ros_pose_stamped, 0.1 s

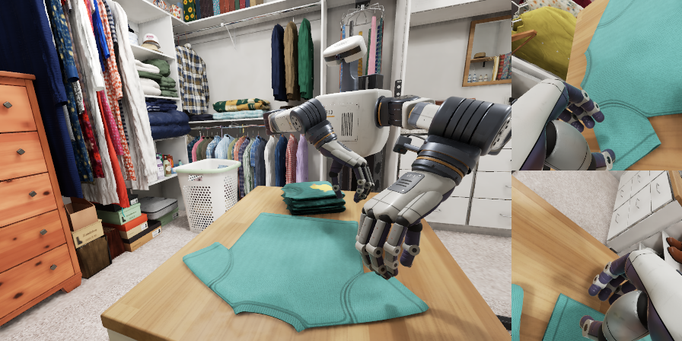R 544 245 84, 10 3 -99, -31 95 0, 26, tips 15 26 123, 21 67 125, 4 69 125, -12 69 122, -27 71 109. L 722 398 61, 6 9 -99, -81 59 0, 35, tips 15 -22 124, 21 -72 126, 4 -72 125, -12 -73 122, -28 -75 109. Base. Camera 1076 495 282, -65 -72 -22, -73 68 -5
right_pose: {position: {x: 0.5441, y: 0.2446, z: 0.0837}, orientation: {x: -0.158, y: 0.986, z: 0.006, w: 0.053}}
right_gripper: {position: 0.0264}
right_thumb: {thumb_x: 0.0153, thumb_y: 0.0264, thumb_z: 0.1235}
right_index: {index_x: 0.0209, index_y: 0.0667, index_z: 0.1247}
right_middle: {middle_x: 0.0041, middle_y: 0.0688, middle_z: 0.1247}
right_ring: {ring_x: -0.0124, ring_y: 0.0692, ring_z: 0.1217}
right_little: {little_x: -0.0272, little_y: 0.0709, little_z: 0.1091}
left_pose: {position: {x: 0.7224, y: 0.3981, z: 0.0610}, orientation: {x: -0.451, y: 0.891, z: 0.025, w: 0.046}}
left_gripper: {position: 0.0351}
left_thumb: {thumb_x: 0.0151, thumb_y: -0.0219, thumb_z: 0.1245}
left_index: {index_x: 0.0210, index_y: -0.0719, index_z: 0.1256}
left_middle: {middle_x: 0.0041, middle_y: -0.0720, middle_z: 0.1254}
left_ring: {ring_x: -0.0124, ring_y: -0.0731, ring_z: 0.1217}
left_little: {little_x: -0.0275, little_y: -0.0746, little_z: 0.1090}
base: {forward: 0.0000, left: 0.0000, turn_left: 0.000}

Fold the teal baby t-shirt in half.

right_pose: {position: {x: 0.5440, y: 0.2466, z: 0.0707}, orientation: {x: -0.158, y: 0.986, z: 0.006, w: 0.053}}
right_gripper: {position: 0.0143}
right_thumb: {thumb_x: 0.0163, thumb_y: 0.0394, thumb_z: 0.1205}
right_index: {index_x: 0.0209, index_y: 0.0597, index_z: 0.1227}
right_middle: {middle_x: 0.0041, middle_y: 0.0648, middle_z: 0.1237}
right_ring: {ring_x: -0.0124, ring_y: 0.0695, ring_z: 0.1218}
right_little: {little_x: -0.0272, little_y: 0.0707, little_z: 0.1090}
left_pose: {position: {x: 0.7224, y: 0.3981, z: 0.0530}, orientation: {x: -0.452, y: 0.891, z: 0.025, w: 0.047}}
left_gripper: {position: 0.0354}
left_thumb: {thumb_x: 0.0152, thumb_y: -0.0215, thumb_z: 0.1245}
left_index: {index_x: 0.0209, index_y: -0.0720, index_z: 0.1257}
left_middle: {middle_x: 0.0041, middle_y: -0.0721, middle_z: 0.1254}
left_ring: {ring_x: -0.0125, ring_y: -0.0731, ring_z: 0.1217}
left_little: {little_x: -0.0274, little_y: -0.0745, little_z: 0.1090}
